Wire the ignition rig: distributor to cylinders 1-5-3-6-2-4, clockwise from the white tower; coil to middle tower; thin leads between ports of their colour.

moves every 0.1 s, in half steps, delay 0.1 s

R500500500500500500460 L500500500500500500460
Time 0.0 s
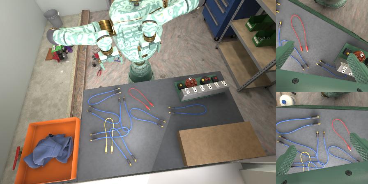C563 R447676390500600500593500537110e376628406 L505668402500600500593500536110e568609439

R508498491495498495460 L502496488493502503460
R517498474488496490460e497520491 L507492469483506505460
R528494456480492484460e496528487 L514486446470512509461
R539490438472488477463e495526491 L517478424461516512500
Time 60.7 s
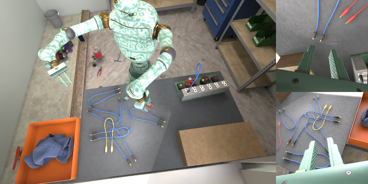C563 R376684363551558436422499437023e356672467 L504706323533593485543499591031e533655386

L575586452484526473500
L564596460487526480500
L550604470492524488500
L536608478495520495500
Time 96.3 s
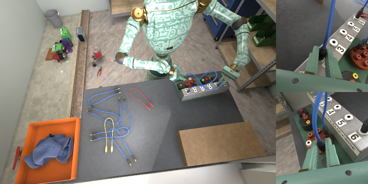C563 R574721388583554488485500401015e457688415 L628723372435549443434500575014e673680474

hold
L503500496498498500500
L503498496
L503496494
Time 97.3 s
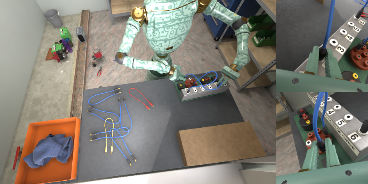C563 R573721388583554488485500401015e457687415 L628723372435550443434500575014e673680474

L500498500
hold
hold
hold
L500498500500500500510
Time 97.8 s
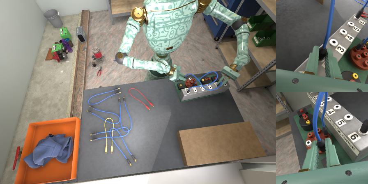C563 R574721388583554488485501401015e457688415 L628723372435550443434500575014e673680474

L500498500500500500508
L500500502
hold
R500500500 L501500504
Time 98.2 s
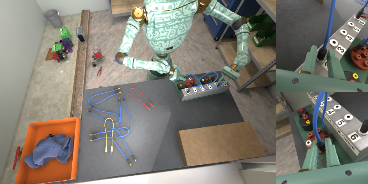C563 R574721388583554488485501401015e457688415 L628723372435550443434500575022e673680474

R502502500 L514496511496498499500
R510508500 L529488519
R529520497 L539474531
R546528492 L540460537
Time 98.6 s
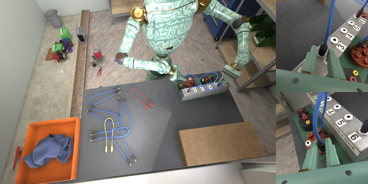C563 R575722388584554488485501401015e458688415 L631722374436549441433501574022e675680477

R548530492 L528450527
R538526494 L512446512
R521518496 L503456505500502502500
R511510498 L500470502
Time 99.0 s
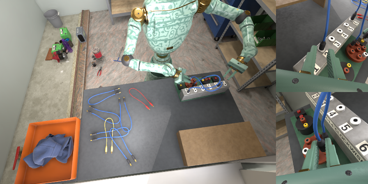C563 R585729386583554488485501401015e469693413 L637711380436549441433501574022e679673484

R504504499498500502500 L500484500
L500494500500500500500
R500498502500500500500
R500498502
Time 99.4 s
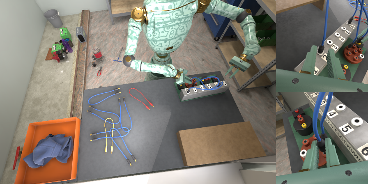C563 R586730386583554487485500401015e470693413 L638708380435549442433501575022e679673484

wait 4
R498500500
R498504500
R500508500
R500510500
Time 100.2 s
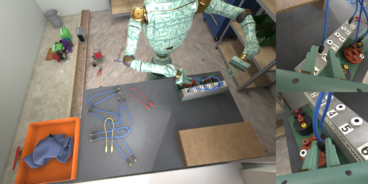C563 R586730386583554487485500401015e470693413 L637708380435548442433501575022e679673484

R500510502
R500510502
R498510500
R498510500
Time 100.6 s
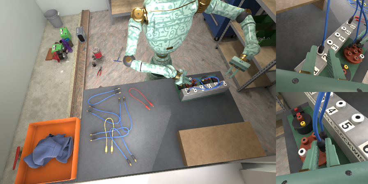C563 R586732386583554487485500401015e470694413 L637708380435548442433501575022e679673484

R500510502
R500514502
R500520502501500504500 L500500500
R498522502
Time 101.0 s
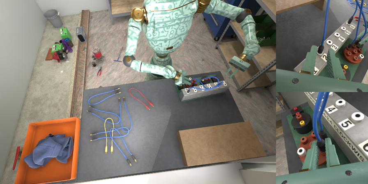C563 R586733386584553487485499401015e470695414 L637708380435548441433501575022e679673484

R496524499503500507500
R494520499501500506500
R494524499
R494528499503502509500
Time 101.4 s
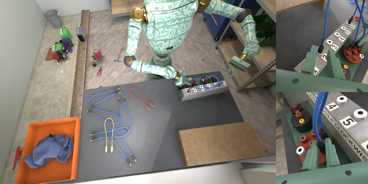C563 R586735386583554488486499401015e471696414 L637708380435548441433501575022e679673484

R494532499
R494536499504500511500
R494540499
R492540499504500511500
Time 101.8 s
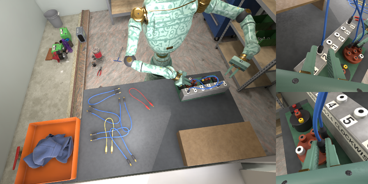C563 R586736386583555487485499401015e472696414 L637708381435548441433501575022e679673484

R492542499502502513500
R492548501504502515500
R501502496502500500500
hold
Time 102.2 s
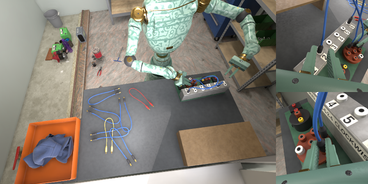C563 R586736386583554487485499401015e472696414 L637708381435548441433501575022e679673484

hold
hold
hold
hold
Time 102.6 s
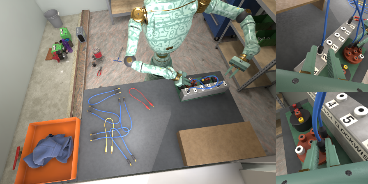C563 R586736386583554488486500401015e471696414 L637708380435548442434501575022e679673484

R501498496498500500500
R501496496498500498500
R501494496
hold
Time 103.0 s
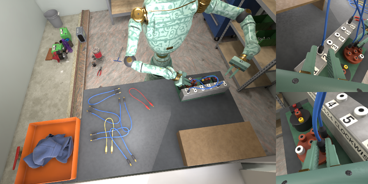C563 R586736386583554488486500401015e471696414 L637708380435548442433501575022e679673484

hold
R500500500500500500500
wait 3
R500500500500500500510
R500500500500500500508
hold
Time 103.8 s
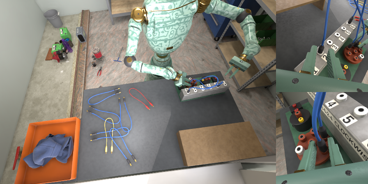C563 R586737386583554488486501401024e471696414 L637708380435548442433501575022e679673484

R500498502
R491496503 L500500502
R475496504498500500500 L501500504
R452494510 L503496507
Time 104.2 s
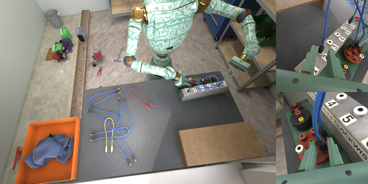C563 R585736386583554488486500401023e471696414 L638708380435548442433501575022e679673484

R430488516 L505490509
R420474519500502498500 L506476511
R426448520 L508450512
R440422516 L506422511
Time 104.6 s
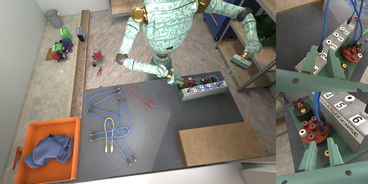C563 R569732389584553487485500401023e457694418 L639704382435549441433501575022e680672486

R462406510500500500500 L505404507502502502500
R481396505500502500500 L501396504
R493394503e486446487 L502392502
R498400502 L502396502
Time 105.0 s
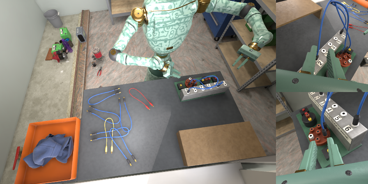C563 R562711391583553486484499401023e446684420 L640683384434549442434500575022e681665488

R500414502 L500412500
R500432500 L498430500
R500452500 L498450500
R500470500 L500468500
